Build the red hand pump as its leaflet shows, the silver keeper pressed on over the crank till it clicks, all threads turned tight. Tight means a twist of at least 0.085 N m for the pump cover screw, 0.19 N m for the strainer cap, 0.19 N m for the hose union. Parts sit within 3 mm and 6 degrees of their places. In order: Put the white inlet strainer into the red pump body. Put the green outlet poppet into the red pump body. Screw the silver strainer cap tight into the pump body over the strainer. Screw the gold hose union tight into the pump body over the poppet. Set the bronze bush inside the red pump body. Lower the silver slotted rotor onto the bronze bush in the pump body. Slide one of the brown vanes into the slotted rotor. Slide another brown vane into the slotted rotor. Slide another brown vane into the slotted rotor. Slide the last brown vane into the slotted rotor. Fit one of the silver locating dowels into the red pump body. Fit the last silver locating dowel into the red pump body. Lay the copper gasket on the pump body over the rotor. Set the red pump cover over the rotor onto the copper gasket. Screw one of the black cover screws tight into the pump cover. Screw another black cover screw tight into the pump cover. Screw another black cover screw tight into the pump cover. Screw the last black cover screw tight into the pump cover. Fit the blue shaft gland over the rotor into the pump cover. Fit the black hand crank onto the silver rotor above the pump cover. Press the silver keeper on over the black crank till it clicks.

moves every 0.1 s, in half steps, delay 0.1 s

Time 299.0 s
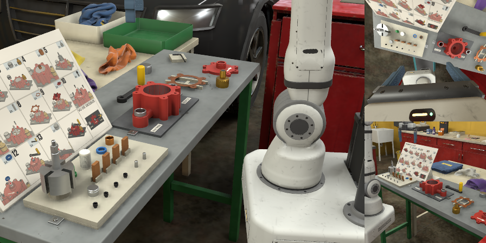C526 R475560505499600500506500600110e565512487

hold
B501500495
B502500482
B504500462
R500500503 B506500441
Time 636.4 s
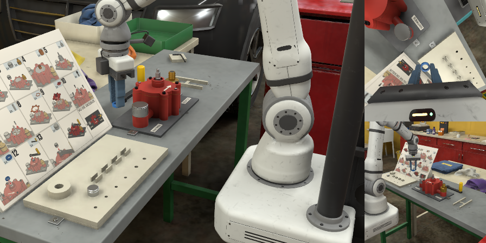C526 R462615511498600499553500415025e543515495

R552464613
R552468613
R553470615
R553476615503502499500
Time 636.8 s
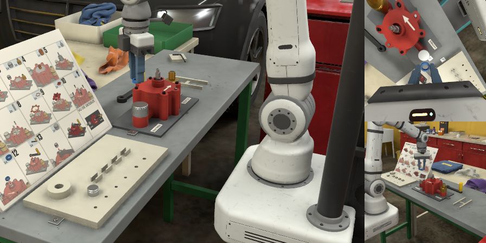C526 R473608534498600499552500415025e550514497

R551484612
R542498595
R533510575
R520526543
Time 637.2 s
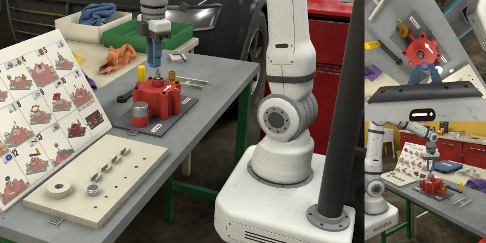C526 R482605554498600500551501414025e551514501

R509532520
R502524504
hold
R500500500
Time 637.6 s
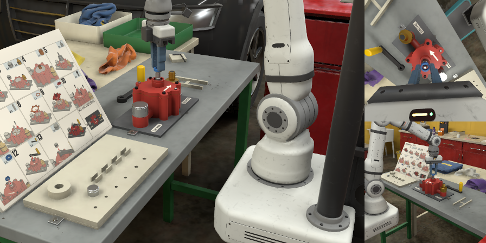C526 R484610558499600500551501414025e549514503

hold
hold
R500502500
R500506500
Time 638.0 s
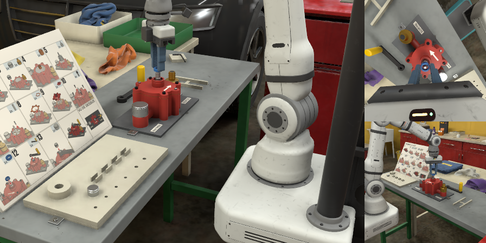C526 R484610558499600501551501414025e549514503

R500510500
R500510500
R501512498
R501512498
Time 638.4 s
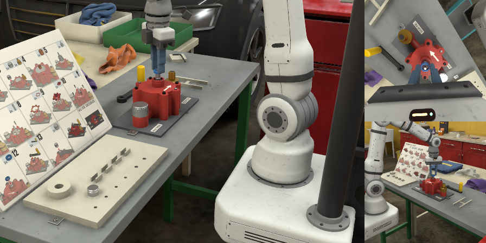C526 R484612558499600501551501414025e549514504

R500514500
R500512500
R500512500
R500512500
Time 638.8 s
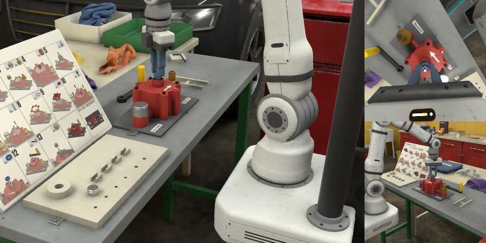C526 R484615558499600500551501414025e548515505

R500512500
R500512500
R501510498
hold
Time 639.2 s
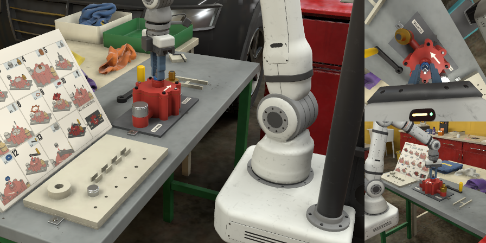C526 R484617558499600501551501414025e547515505

hold
hold
R503500499498500499510
R503500499498500499506
hold
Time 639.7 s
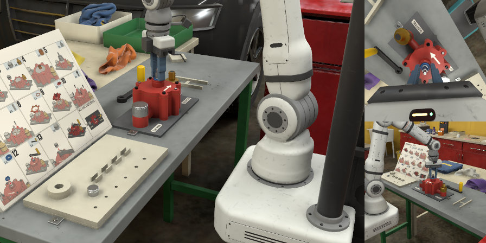C526 R484617558499600500551501414032e547515506

hold
hold
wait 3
R499474502
R498448503
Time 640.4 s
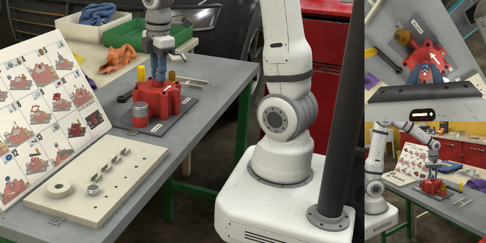C526 R484617558499600500551500414031e547515506

R492432509502496501500
R484444518500490500500
R465478542500480500500
R448518562500470500500
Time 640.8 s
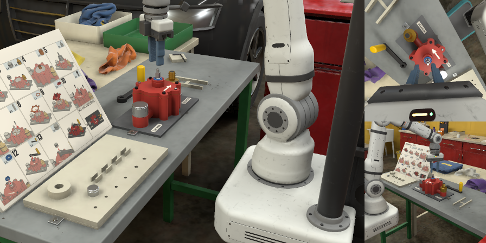C526 R482605561499600500555501417031e549514504

R436552576500462500500
R433572581500460500500
R437584579500458500500
R440588573502458501500
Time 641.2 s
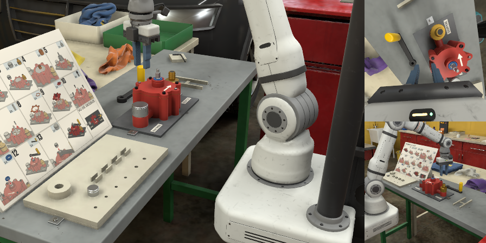C526 R470616576499600500575501434031e535520517

R451586559502462501500
R464582543502468501500
R480568525502476501500
R491552511502486501500
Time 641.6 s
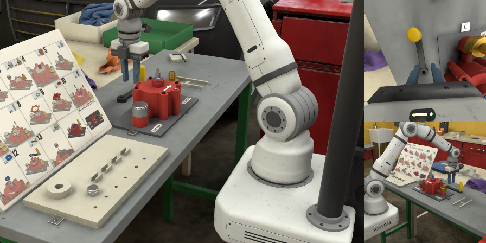C526 R460633587499600500589500454031e522531530

R498526503502494501500
R500510500
hold
hold
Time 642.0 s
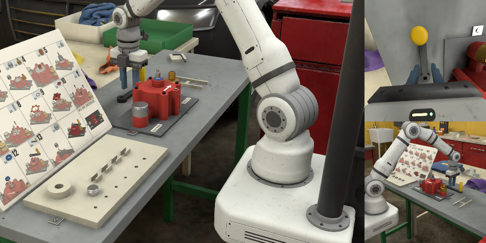C526 R460638588499600501591501458031e519533533

hold
R496512502500502500500
R495524504500504500500
R496530502
R499524502
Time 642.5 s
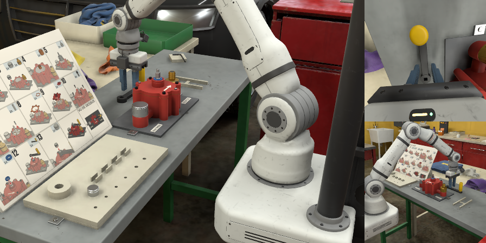C526 R459640588499600501590501457031e518535534

R501514498
hold
R500500500
hold
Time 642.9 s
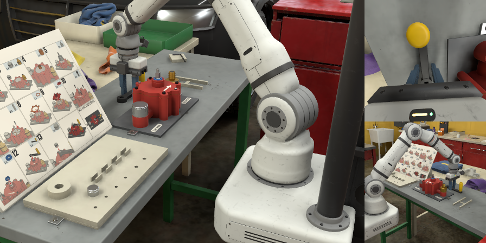C526 R459644588499600501590501457031e517536535

hold
R500500500500500500469
hold
hold
hold
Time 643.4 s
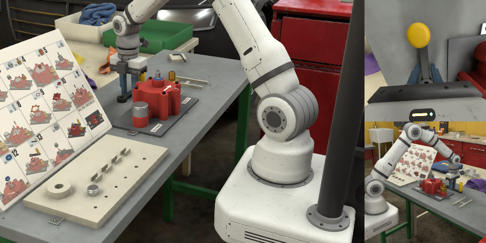C526 R459644588499600501590501457024e517536535

hold
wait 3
R500476500
R503448499
R508414495
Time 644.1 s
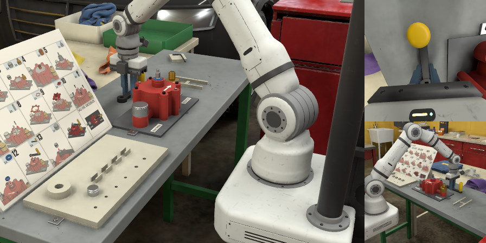C526 R459643588499600500590501457019e517535535

R519394488500498500500
R536386476
R557394462500496500500
R577412449
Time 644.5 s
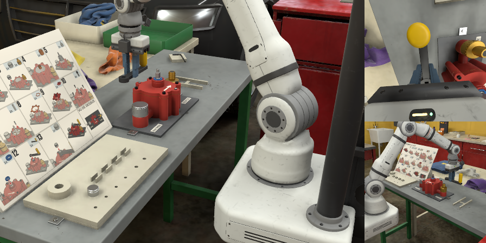C526 R463623586499600501591502458019e525528528

R588432442
R588452442498498499500
R578468447
R559486461
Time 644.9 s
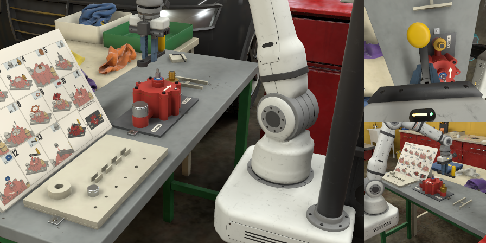C526 R479609575498600501591502459019e541518514

R541500471501498498500
R523504486
R508502495
hold
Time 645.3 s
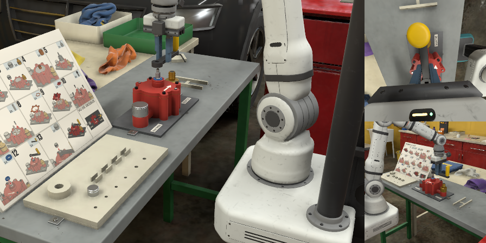C526 R488608569499600501592502460019e549515507

hold
hold
R500500500
R500502500
R501506498
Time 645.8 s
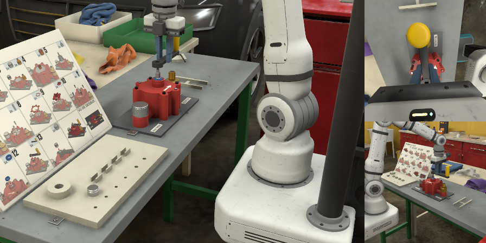C526 R488608569499600501592501460019e549515507

R501510498
R501512498
R500512500
R502510501
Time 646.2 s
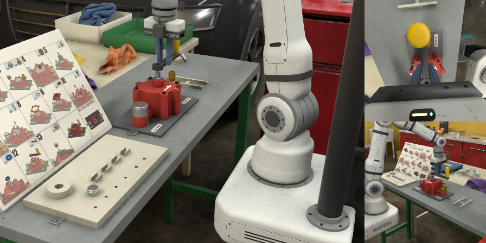C526 R488610569499600501592501460019e548515507

R502510501
R500512500
R500512500
R500512500
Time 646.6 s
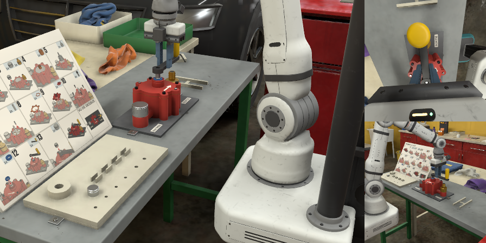C526 R488612569499600501592501460019e548515508

R500510500
R500510500
R500510500
R501510498
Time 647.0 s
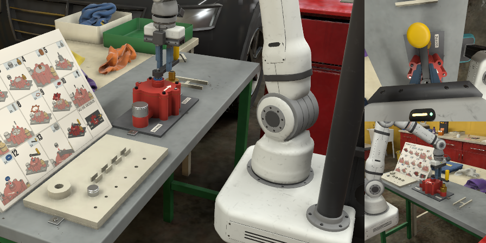C526 R488615569499600501592501460019e547515509

R501506498
hold
hold
R500500500500500500510
R500500500500500500506
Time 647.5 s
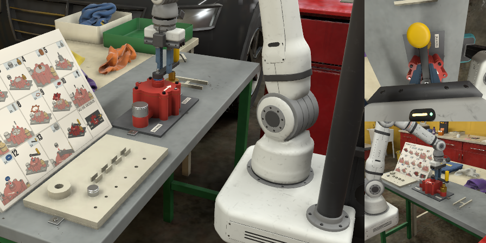C526 R488616569499600501592501460019e546516509

hold
hold
hold
hold
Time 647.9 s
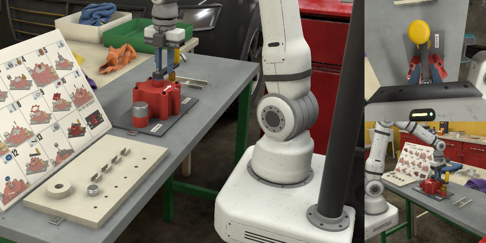C526 R488616569499600501592501460025e546516509

R499474497500500500511
R497448489
R489440460
R481452429
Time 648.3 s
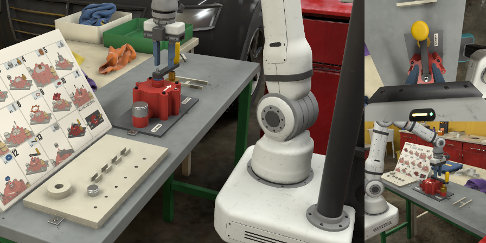C526 R488610567499600501592502460036e548515507

R472470398
R469484379
R465500370
R464508369
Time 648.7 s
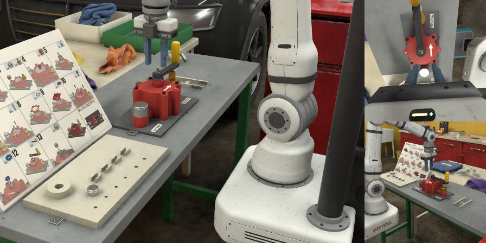C526 R482604546499600501592502460036e554513498

R464516369
R466518368497500501500
R466522368
R465524370
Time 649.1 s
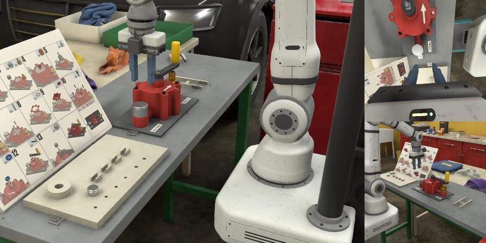C526 R475607520499600501592501460036e557513494

R465526370
R465528370
R465528370
R464530372
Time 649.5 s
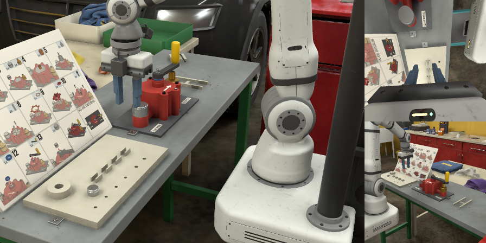C526 R469612494499600501592501460036e553513492

R464532372
R464534372
R466538373
R466542377
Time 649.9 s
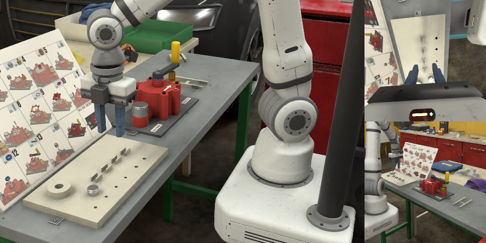C526 R462618468499600500592501460036e543515487

R471548392
R477550412
R484550443
R491544469
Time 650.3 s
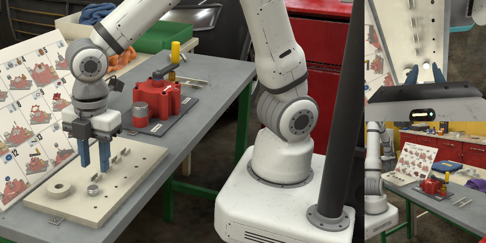C526 R456628448499600500592501460036e530519478

R496528488
R499510497
R500502500
hold
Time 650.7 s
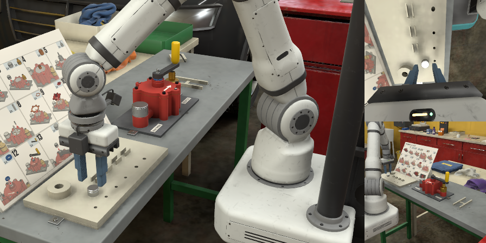C526 R455632446499600500592501460036e526521475

hold
R500512500
R500526500
R500532500
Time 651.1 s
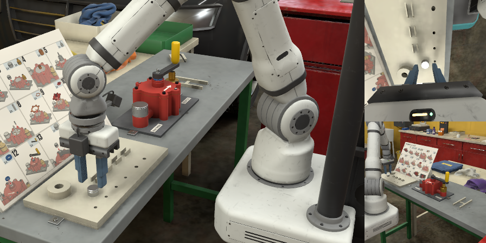C526 R456634446499600499592501460036e526521475

R498526499
R500514500
R500506500
hold
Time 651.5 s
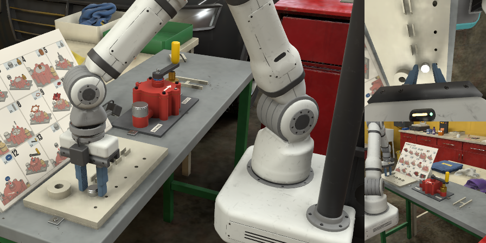C526 R455639446499600499592501460036e523523474

hold
R500500500500500500464
hold
hold
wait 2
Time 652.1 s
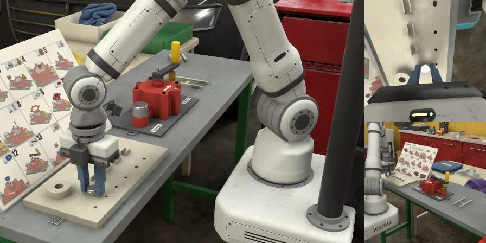C526 R455639446499600499592501460024e523523474

hold
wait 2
R501476503
R504452509
R509432539
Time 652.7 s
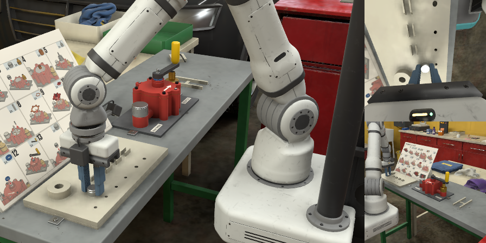C526 R455637446499600499592501460023e524522474

R518432570
R524438602
R530448618
R532456626
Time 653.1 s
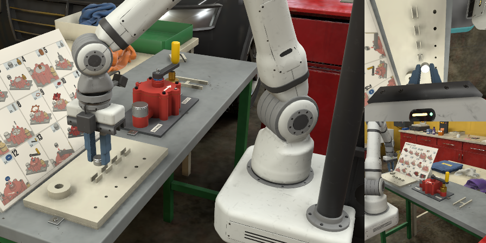C526 R458624458499600499592501460023e534517482

R533462629
R534464632
R534466632
R533468633
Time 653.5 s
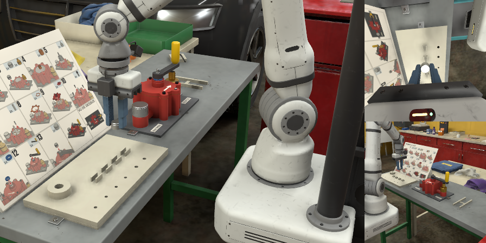C526 R465616484498600499592501460023e547514490

R533470633
R533470633
R533470633
R533472633
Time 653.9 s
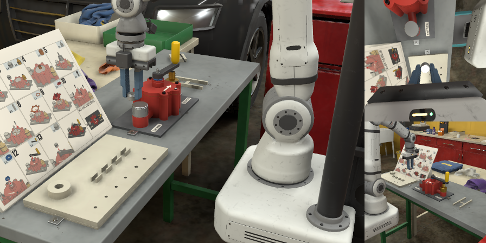C526 R472610510498600499592501460023e555513493

R533474633
R534478634
R534480632
R529488620
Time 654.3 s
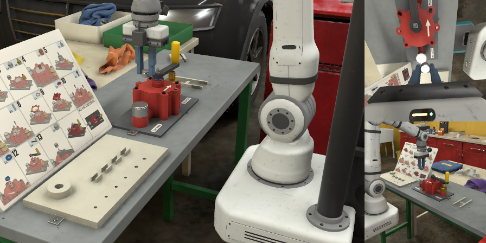C526 R478605536498600499592501460023e555513496

R524500602
R516518569
R509528539
R503522514
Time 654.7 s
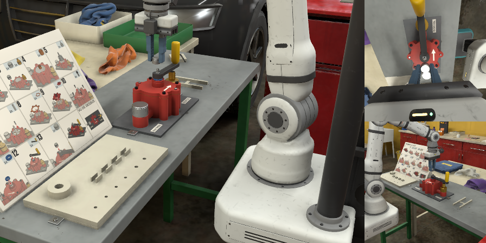C526 R483604557498600499592501460023e551514502

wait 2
R500500500
hold
R500502500
R500506500
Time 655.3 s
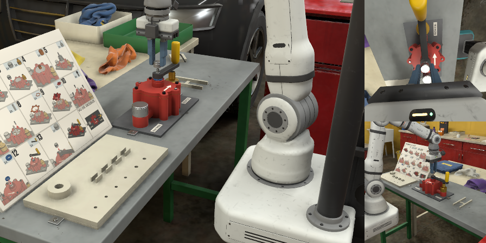C526 R484607558499600500592501460023e550514503

R500508500
R500510500
R501512498
R501512498
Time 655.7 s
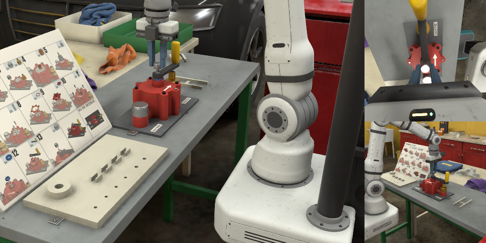C526 R484609558499600500592501460023e549514503

R500512500
R500508500
hold
hold
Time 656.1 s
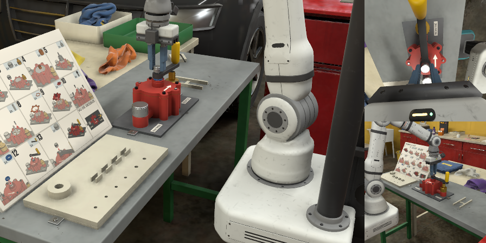C526 R484611558499600500592501460023e549514504

R500500500
R500504500
R500508500
R500514500
R500518500
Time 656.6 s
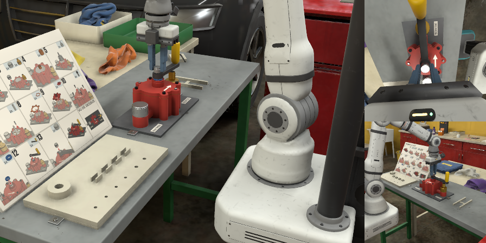C526 R484611558498600500592502460023e549514504

R500520500
R500520500
R500518500
hold
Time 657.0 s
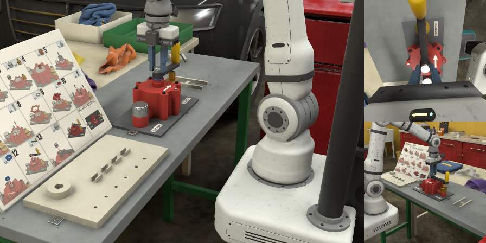C526 R484612558498600501592502460023e549514504

hold
R500506500
R500496500
R500494500
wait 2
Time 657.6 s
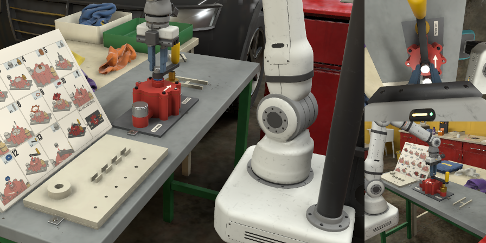C526 R484612558499600500592501460023e549515504

R500498500500498500510
R500500500500498500506
hold
hold
hold
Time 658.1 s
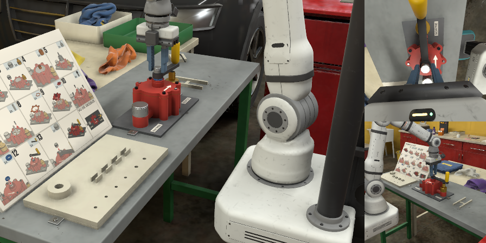C526 R484612558499600500592501461029e549514504

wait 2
R503480499500500500511
R505458496
R519438484
R536430468
